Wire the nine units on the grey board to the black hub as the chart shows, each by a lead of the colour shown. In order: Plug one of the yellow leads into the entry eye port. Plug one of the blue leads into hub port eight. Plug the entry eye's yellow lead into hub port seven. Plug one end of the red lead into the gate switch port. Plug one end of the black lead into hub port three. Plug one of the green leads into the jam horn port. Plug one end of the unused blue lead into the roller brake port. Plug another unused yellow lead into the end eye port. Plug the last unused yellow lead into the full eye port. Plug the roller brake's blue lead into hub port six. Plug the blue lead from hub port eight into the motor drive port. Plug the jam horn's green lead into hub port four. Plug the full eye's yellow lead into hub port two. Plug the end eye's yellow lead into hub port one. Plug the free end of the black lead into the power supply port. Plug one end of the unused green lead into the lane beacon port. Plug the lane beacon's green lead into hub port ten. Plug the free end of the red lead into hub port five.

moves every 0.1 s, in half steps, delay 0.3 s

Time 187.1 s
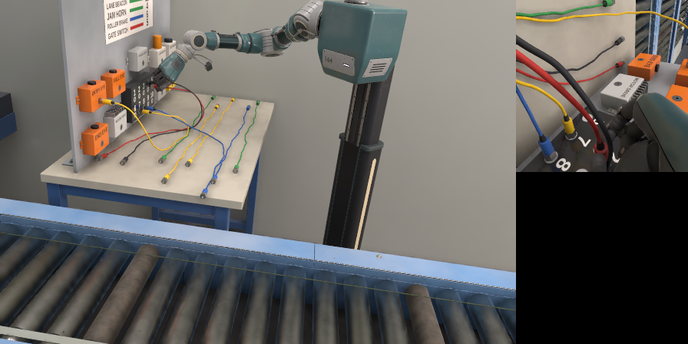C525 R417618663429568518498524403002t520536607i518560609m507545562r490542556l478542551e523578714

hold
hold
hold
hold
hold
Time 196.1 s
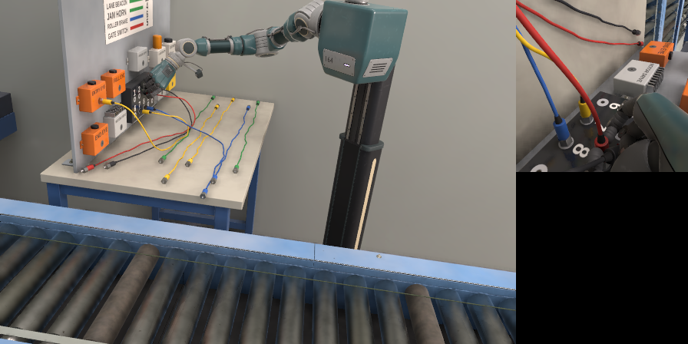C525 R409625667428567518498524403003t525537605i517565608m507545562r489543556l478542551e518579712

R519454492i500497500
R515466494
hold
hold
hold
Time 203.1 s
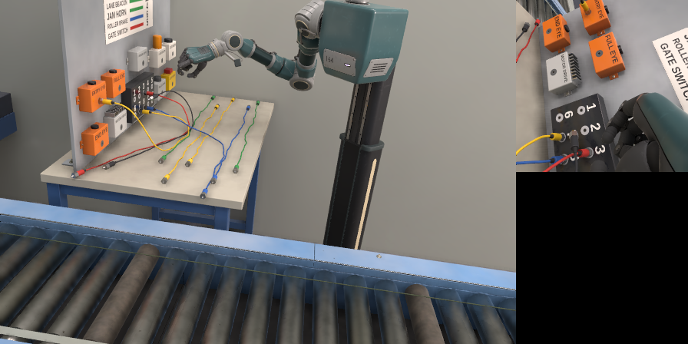C525 R442607667445583509435464433010t518529606i518565608m507543574r490540566l478539559e556607700

R492506507477528490500
R491506508476528492500
R490506507476528492500
R490508507477528490500
R485508506477528490500
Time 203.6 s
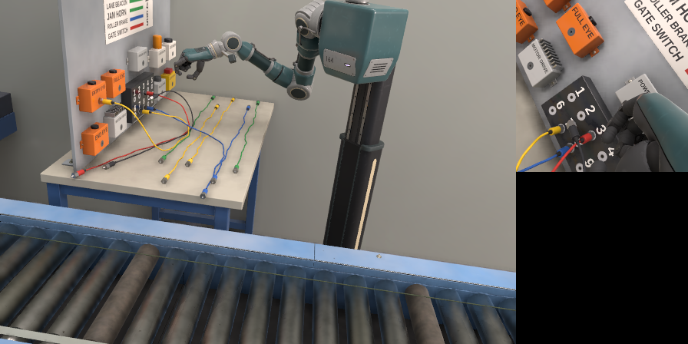C525 R441608670453588503418458460010t518529606i518565608m507543574r490540566l478539559e554613691

R485508506477528490500
R486508505477528490500
R486506505477530490500
R486506505477530490500
R486506505479530491500
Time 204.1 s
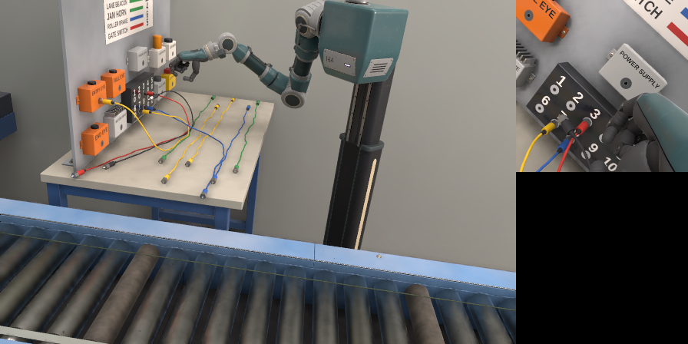C525 R437611672461592494408461491010t518529606i518565608m507543574r490540566l478539559e548619683

R486506505479528491500
R488506503479528491500
R489506504477530490500
R490504503477530490500
R490504503479530491500
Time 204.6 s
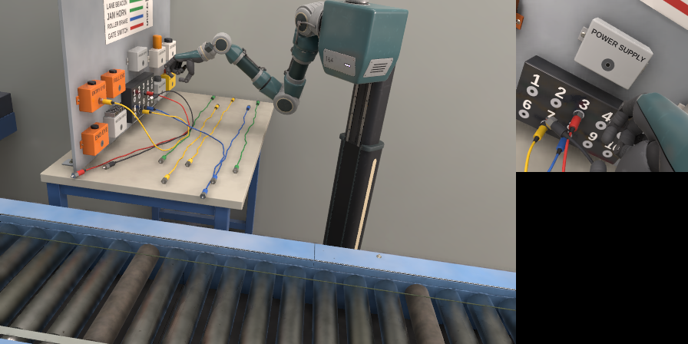C525 R433613673466593484407470523010t518529606i518565608m507543574r490540566l478539559e541623673

R490504503479530491500
R492504504479530491500
R493504502479530491500
R493504502479530491500
R493504502480528493500
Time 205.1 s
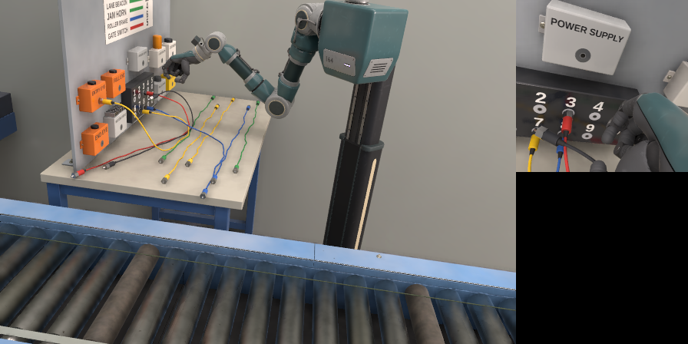C525 R430614673468591474415485551010t518529606i518565608m507543574r490540566l478539559e533624664

R490508503486522495500
R488512503492514497500
R492508501497506498500
hold
hold
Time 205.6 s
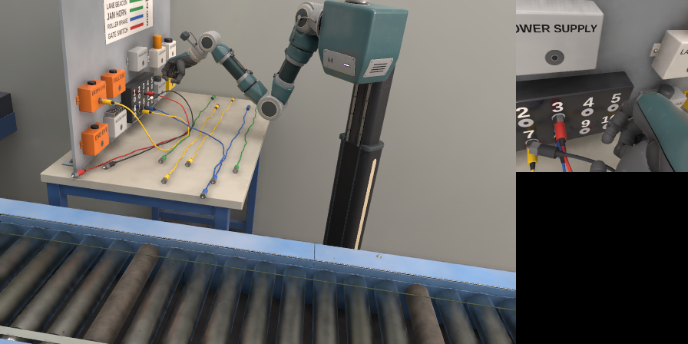C525 R427616674467589467428499569010t518529606i518565608m507543574r490540566l478539559e527624658

hold
hold
R496506492509498492500i500499500
R490516487519496482500t500504499i501496499m500500499r500501500
R488520483525496477500t500501500i500499500m499500500
R489522484524498478500r500500501
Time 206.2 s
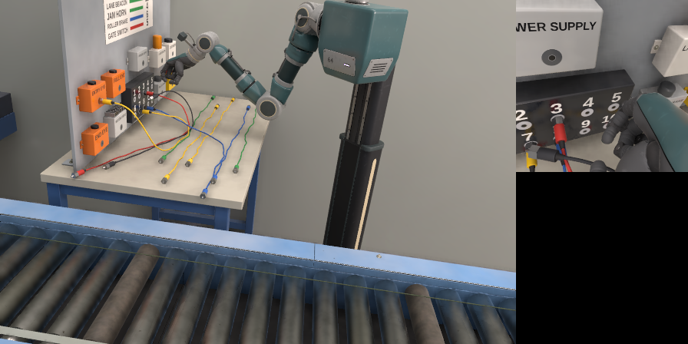C525 R426618674470590468428500570010t518529606i518565608m507543574r490540566l478539559e526624658

R496522489515498487500m500500501
R501520496
R504518501
R504514501
R503508500
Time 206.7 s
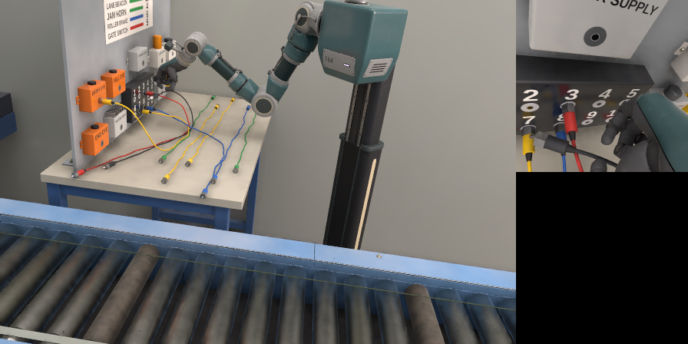C525 R424624671484597483426500568008t518530606i518564608m506543574r490540566l478539559e521622660

hold
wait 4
R504498501
hold
hold
hold
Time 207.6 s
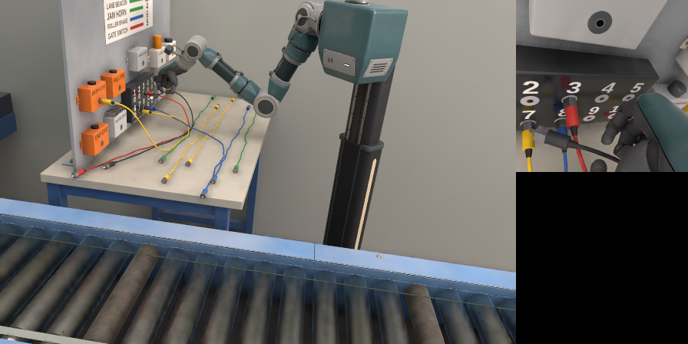C525 R424626671484597483427500568008t518530606i518564608m506543574r490540566l478539559e523622659

Rt500505500i501495500
R503500500
Ri501495500
Ri500495500
Rt500501500i500495500
Rt500501500i501495500
Rt500502500i501495500
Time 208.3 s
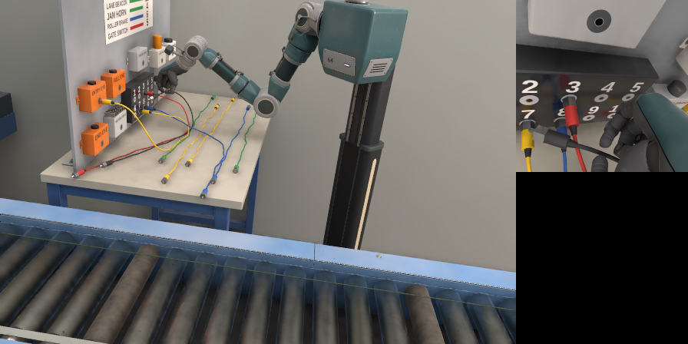C525 R424626672484597483427500568001t518535606i519559608m506543574r490540566l478539559e523622660

Rt500503500i501496499
Ri500495499
Rt500505499i501495498
hold
Rt500502498i500497498
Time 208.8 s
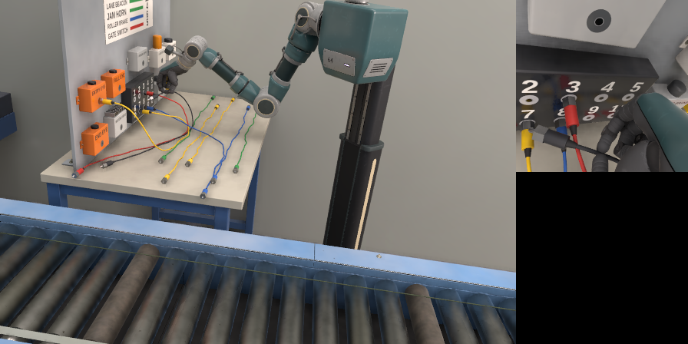C525 R424626672484597483427500568000t518537607i519553609m506543574r490540566l478539559e523622660

Rt500504497i500495496m500500498r500501498l501500499
Rt500506496i500494495m500500497r500500497l501500497
Ri501494496m500500497r500500497
Rm500500497r500500497
Rm500500497r500500497l501500498
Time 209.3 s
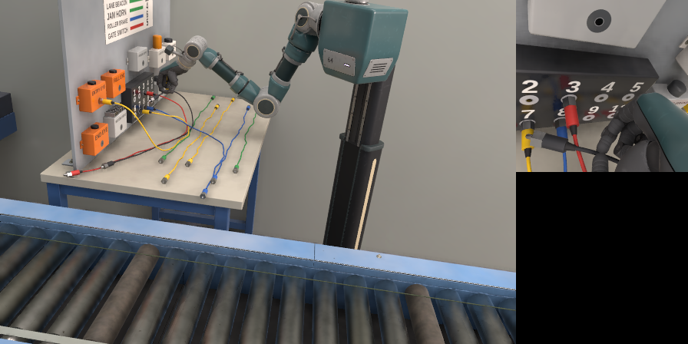C525 R424626671484597483427500568000t518537607i519552608m506543573r490540565l479539559e523622660

Rm500500497r500500497l501501498
Rm500500497r500500497l500500498
R503494500m500500497r500500497l500500498
R503486500m500500497l500500498
R504478498m500500497r500501498l500501498
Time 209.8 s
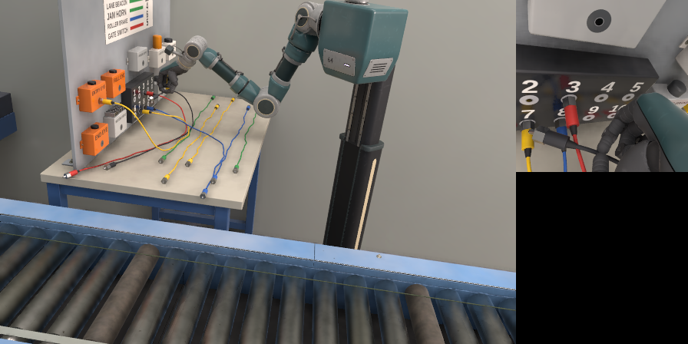C525 R424626672484597483427500568000t518537607i519552608m507543569r490540561l479540555e523622660

R508474499m500500497r500501498l500501498
R514470501m500501498
R518466506r500501499l500501499
R517470508m500501499
Rr499502499
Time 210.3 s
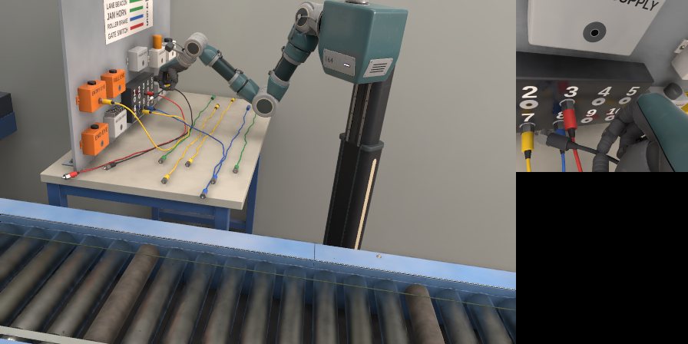C525 R425622671484597483427500568000t518537607i519551608m507543564r490541557l478541552e521621660

hold
hold
R504498498
hold
hold
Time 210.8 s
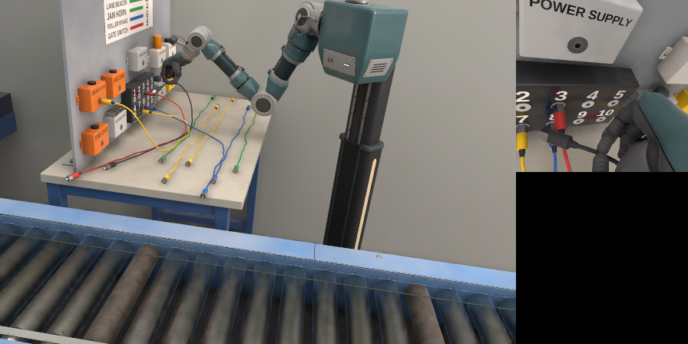C525 R427618673484597483427500568000t518537607i519551608m507545563r490542556l478542551e521621661

hold
hold
hold
hold
hold
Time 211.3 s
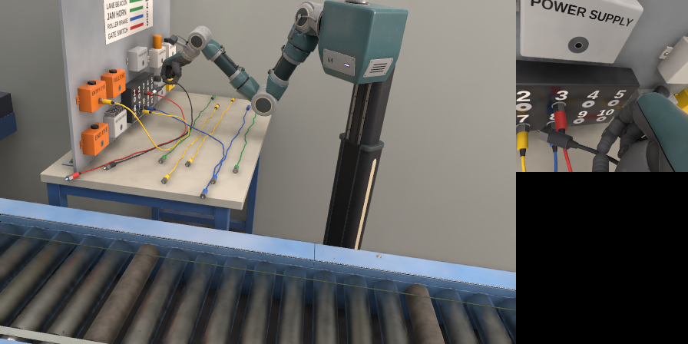C525 R427618673484597483427500568000t518537607i519551608m507545563r490542556l478542551e521621661

hold
hold
hold
hold
hold
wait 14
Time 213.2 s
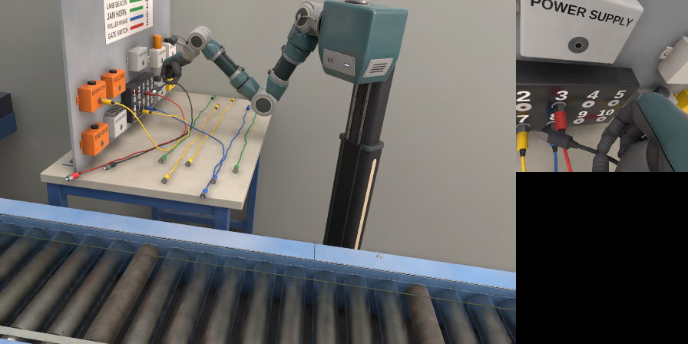C525 R427618673484597483427500568000t518537607i519551608m507545563r490542556l478542551e521621661

hold
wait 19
R510498510500504500500
R520498520502508501500
R530496530504518505500
R536496532506528509500
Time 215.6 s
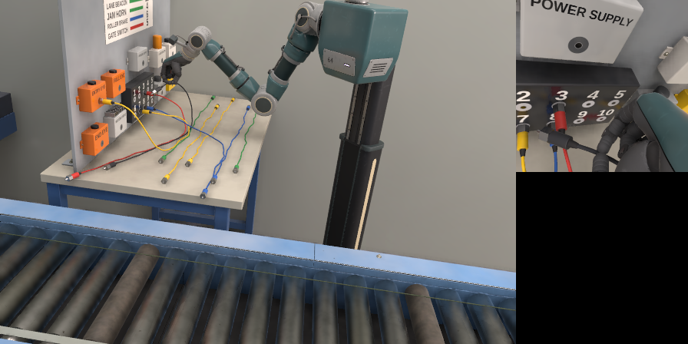C525 R427618673484597483427500568000t518537607i519551608m507545563r490542556l478542551e521621661

R539496532504534511500
R540498530504536511500
R540498530506538509500
R541498532506536509500
R544498528504536511500
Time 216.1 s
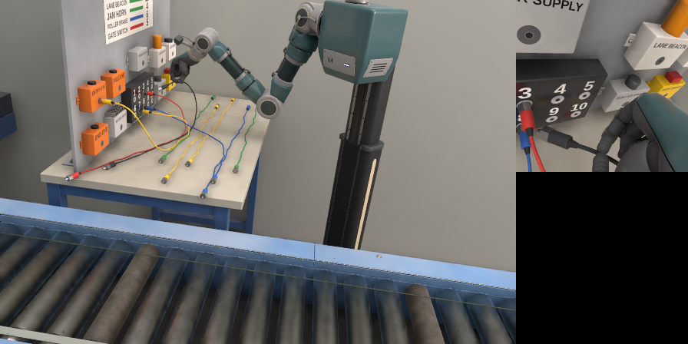C525 R435617681475596490443494582000t518537607i519551608m507545563r490542556l478542551e528624658

R547500528504536511500
R547500528504536511500
R548504526504536511500e528508483
R551506526504536511500
R551506526503536510500
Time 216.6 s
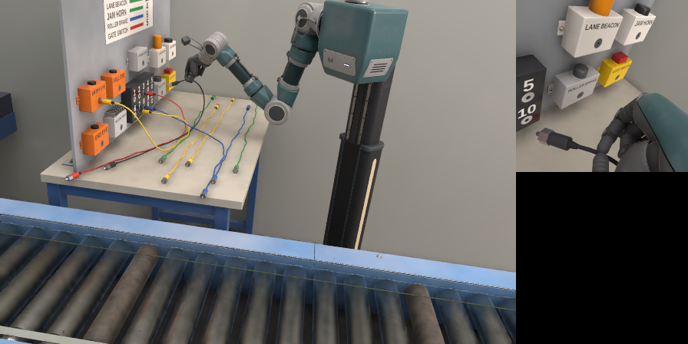C525 R445617689465593503473487595000t518537607i519551608m507545563r490542556l478542551e536627652

R552508527502536511500
R552512524502536511500
R556514522502536511500
R556516522502536511500e527502478
R557522524500536510500e533502490
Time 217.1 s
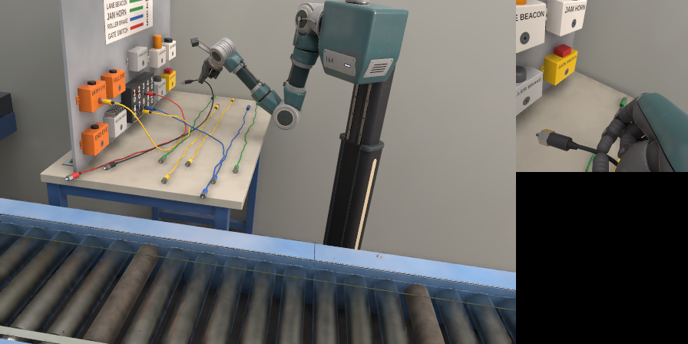C525 R457619697459589517507484598000t518537607i519551608m507545563r490542556l478542551e543629646

R557528524498536509500e539502512
R560534520497536510500e544500528
R561538516497536510500e547498534
R561544509496536509500e548496529
R560552500494536508500e548494526
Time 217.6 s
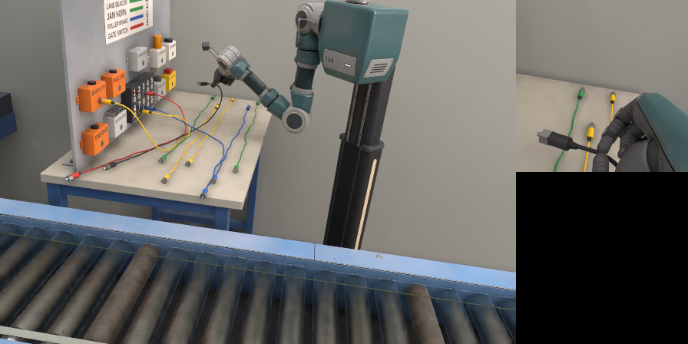C525 R471625703458586530539487591000t518537607i519551608m507545563r490542556l478542551e553630645

R559562492492536507500e545492527
R555570487492536507500e543490530
R547578485494534505500e535490534
R537580488492530504500e525490534
R522562494e514494521
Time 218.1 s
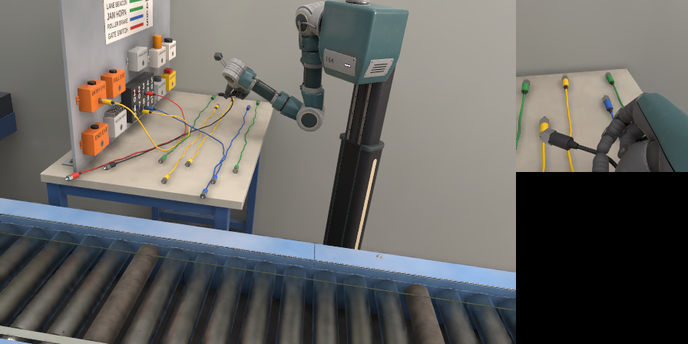C525 R487639705463584539567495574000t518537607i519551608m507545563r490542556l478542551e566628652

R510538497497506500500e506498505
R502518497
hold
hold
R501498498
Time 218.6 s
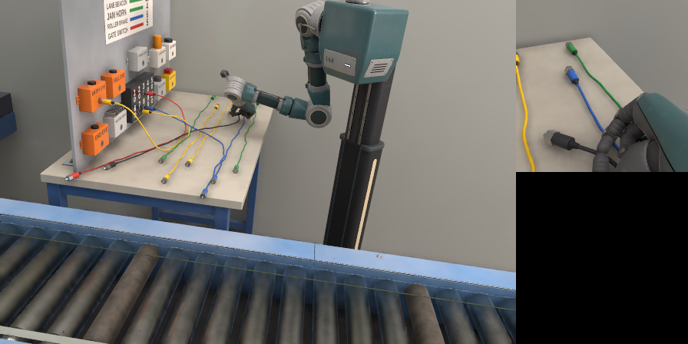C525 R493654703468585541579500562000t518537607i519551608m507545563r490542556l478542551e570626656

hold
hold
R500500497
hold
hold
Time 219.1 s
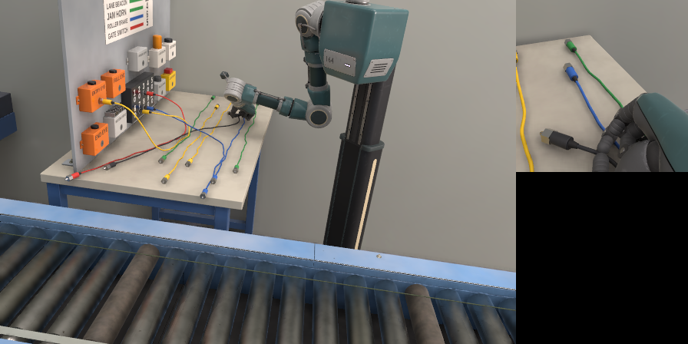C525 R493655703468585541579500562000t518537607i519551608m507545563r490542556l478542551e570626656

hold
hold
hold
hold
Ri501495497
Rt500502498i500500498m500500502r500499502l500499501
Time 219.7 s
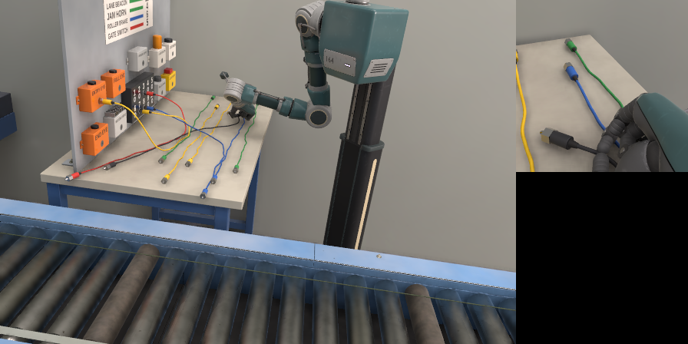C525 R493655703468585541578500562000t518537607i519551608m507545563r490542556l478542551e570627656

Rt500495500i499508500m500499507r500498506l501498505
Rt500491502i499513500m500497508r501497506l500499505
Rt500491501i499513500m499499508r500499507l500499504
Ri499507500
Rt500498499m500501503r500501503l500500502
hold
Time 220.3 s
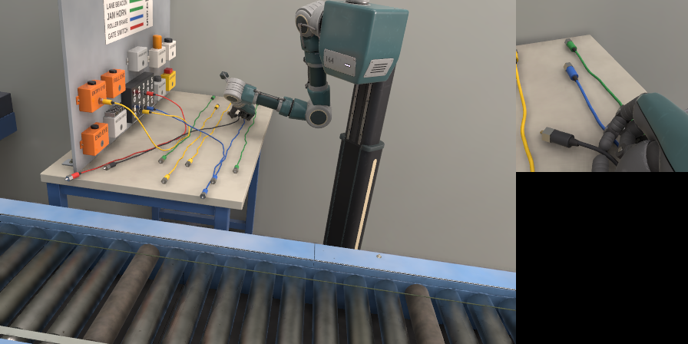C525 R493655703468585541578500562006t518531607i518561608m507542570r490540562l478540556e570627656

Rr500500501l501500502
hold
hold
Rl500499501
R501496498
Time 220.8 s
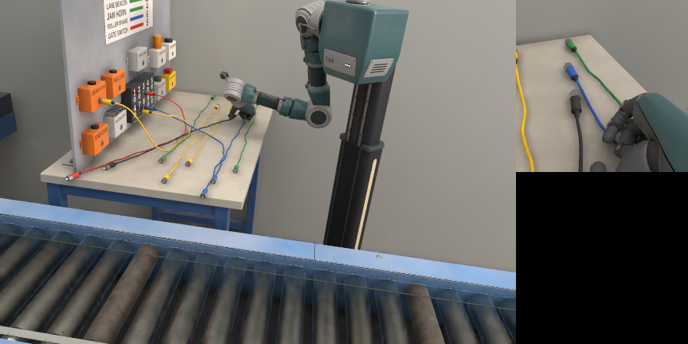C525 R493655703468585541578500562012t518528606i517566608m507543574r490540566l478540558e570627656

R501488498
R501478498
R500466500
R498460499
R500472497e493500512
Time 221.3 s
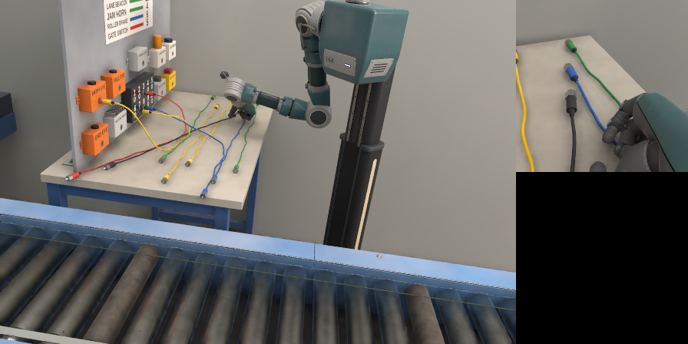C525 R493653703468585541578500562012t518528606i517566608m507543574r490540566l478539559e570627656

hold
hold
hold
R500478497500498500500t500501500i500499500
R495454496500494503500t500503499i501498499
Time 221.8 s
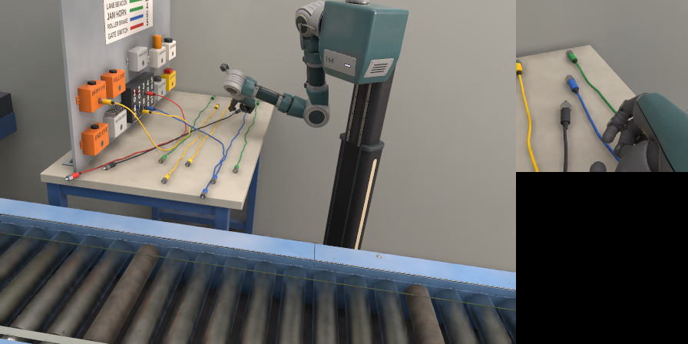C525 R493647703468585541578500562012t518528606i517566608m507543574r490540566l478539560e569627658

R478428489500484507500t500509497i501492497m500500498r500500498l501501498
R462416481498474509500t500502499i500498499m499500500r500500499l501500500
R441418472498470509500t501507498i501493498m500500498r500500498l500500499
R427430467498470509500t500496502i500503502m500500502r500500501l500500501e434506505
R416444461500472507500i499503502e423506492
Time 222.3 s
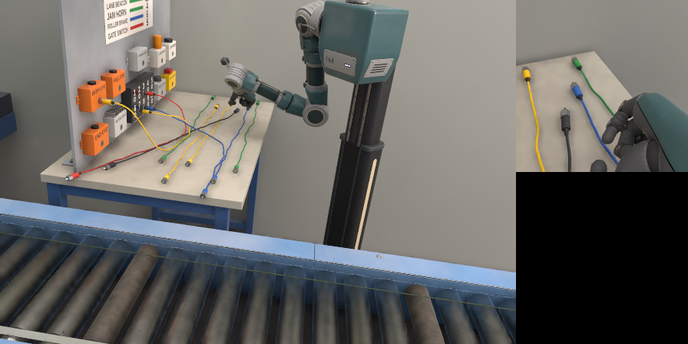C525 R490636701462584538573502568004t518533605i518561606m507543573r490540565l479539559e566627660

R413452456498472506500
R410460454499472504500
R411466452499474504500
R412472448498474503500e423498466
R412476443497474500500e424496455
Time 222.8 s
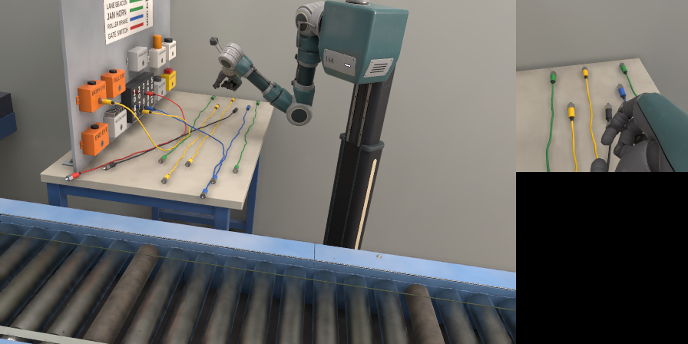C525 R469620691449582525553507584008t518530606i518564608m506543575r490540566l479539559e546627660

R412482440496472499500e426492441
R411486442495472496500e428486453
R407498447495474494500e432482451
R404508457493474492500e432476453
R401522468492476491500
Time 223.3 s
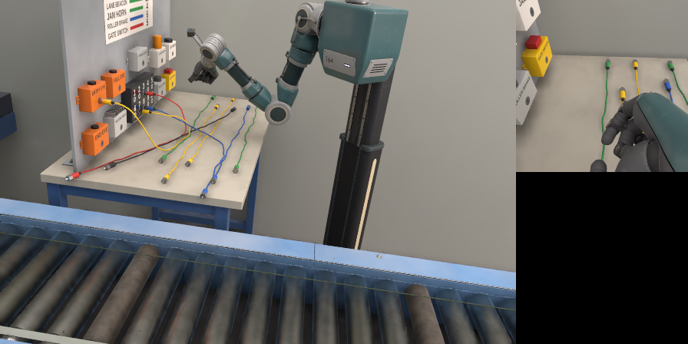C525 R445614677444582510532510594009t518530606i518564608m506543575r490540566l479539559e527625649

R406530481492480491500
R424532495494488495500
R446526502498494499500
R473514502
hold
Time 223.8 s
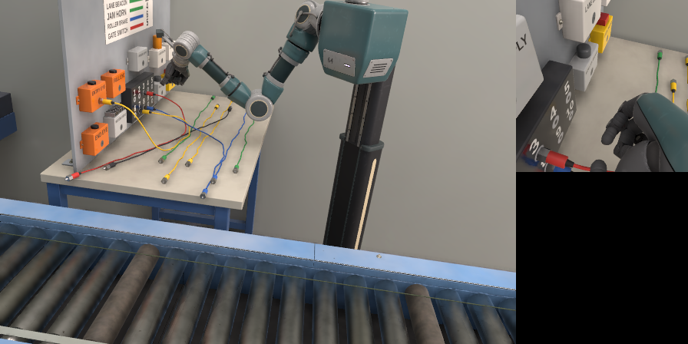C525 R420619668451587495513513598009t518530607i518564608m506543575r490540566l479539559e511619642

R504498501499500502500
hold
hold
R503500500
hold
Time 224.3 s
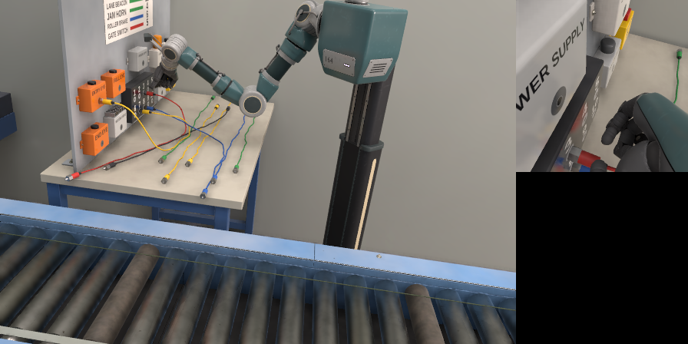C525 R414621668451587493511514598009t518530607i518564608m506543575r490540566l479539559e509618642

hold
R504498501
hold
hold
hold
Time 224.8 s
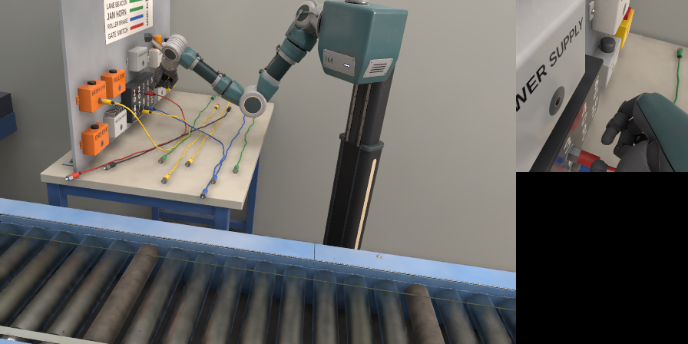C525 R414622668451587493511514598009t518530607i518564608m506543575r490540566l479539559e509618642

hold
hold
hold
hold
hold
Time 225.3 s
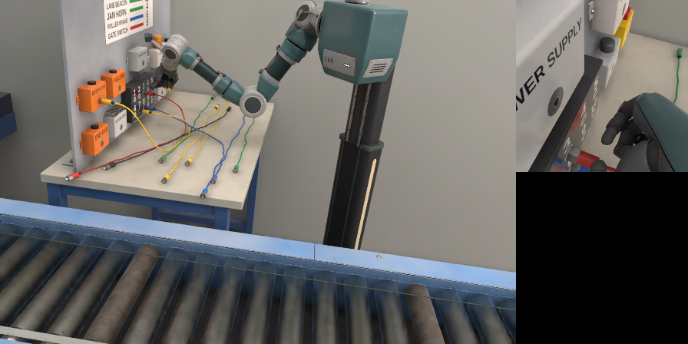C525 R414622668451587493512514598009t518530607i518564608m506543575r490540566l479539559e509618643

R494508498t500499500i500501500
R484518495
R481524495
R485522496
R494518498
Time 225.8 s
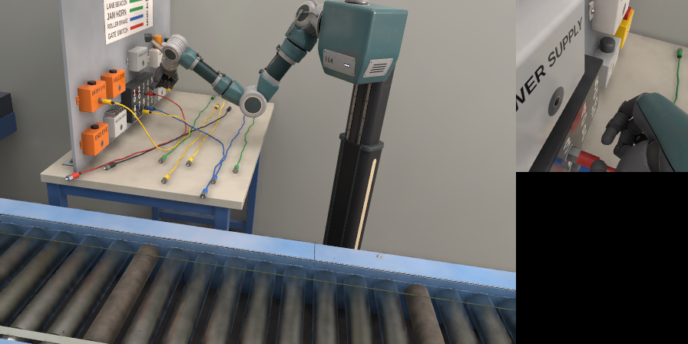C525 R413623668451587493511514598009t518530606i518564608m506543575r490540566l479539559e508617642

R498512499
hold
hold
Rm500501500
hold
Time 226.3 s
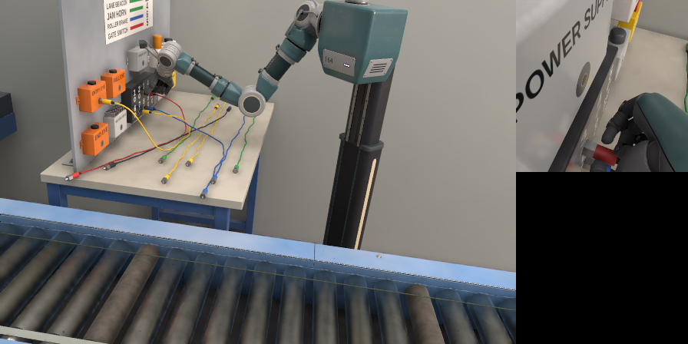C525 R410628667451587493512514598010t518529606i518565608m506543574r490540566l479539559e508617642

hold
Rt500505500i501495500
Rm500500501
Ri501495500
Rt500498500i500495500
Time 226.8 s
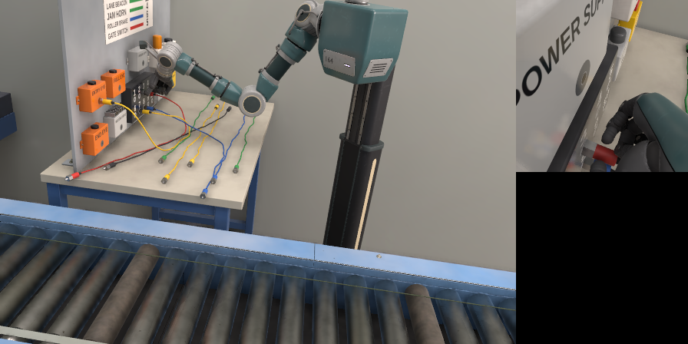C525 R410628667451587493512514598010t518529606i518565608m506544573r490540566l479539559e508617642

Ri500495500
Rt501510494i502489493m500500499r500500499l500500499
Rt503523487i505480485m500500497r500500497l500500497
Rt504530479i506475477l501500497
Ri506475478m500500497r500500497
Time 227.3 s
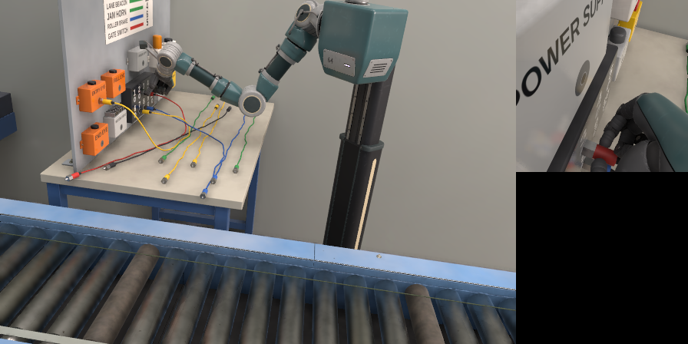C525 R410628668451587493512514598005t518531607i518558609m506544574r490540566l479539559e508617642

Rt504530478i507473476m500500497r500500497l501501498
Ri507472476m500500497l500500498
Rm500500497r500500497l500500498
Rm500500497r500500497l500500498
hold
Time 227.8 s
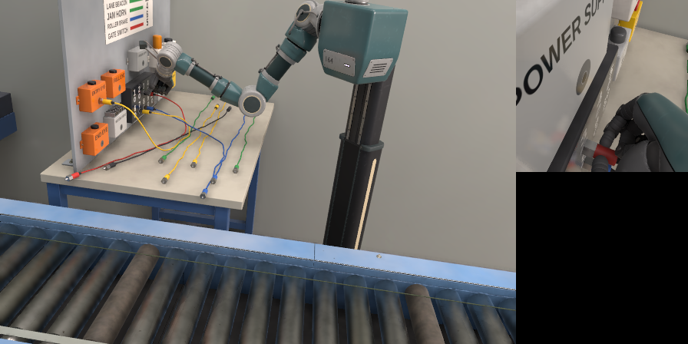C525 R410628667451587493511514598001t518535606i518558608m507544569r490540562l479540555e508617642

Ri507471475m500500497r500501498l500501498
R507500500
R510500500
R513500500m500501498r500501499l500501499
R516500499
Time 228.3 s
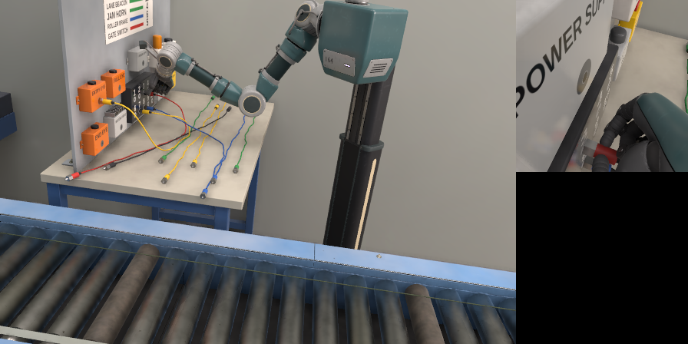C525 R410628667451587493511514598001t518535606i518559608m507544565r490540558l479540552e508617642

R518500499
R520498500i507471474r499501499
R521498499
R521498499
R517498501
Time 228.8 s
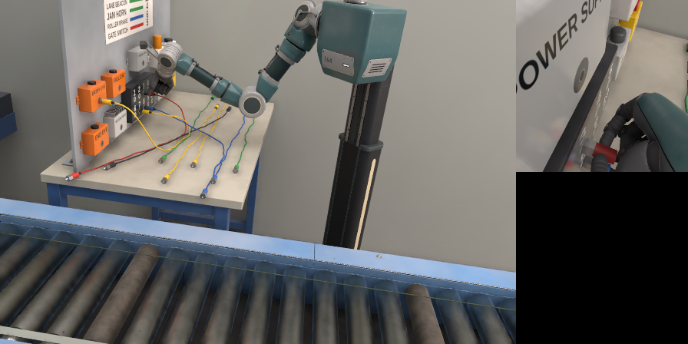C525 R411628667451587493511514598001t519536606i519559608m507545563r490541557l478542551e509618642

R517500498e510504507
R529500495e520510507
R532498494
R522498497
hold
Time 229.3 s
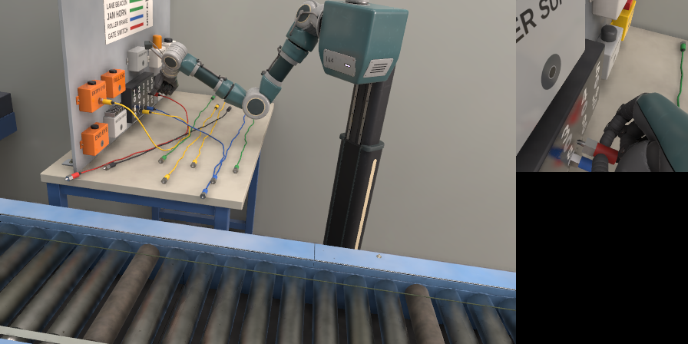C525 R415628667451587494512514598001t518536606i518559608m507545562r490542556l478542551e513620643

hold
hold
hold
hold
R503496500
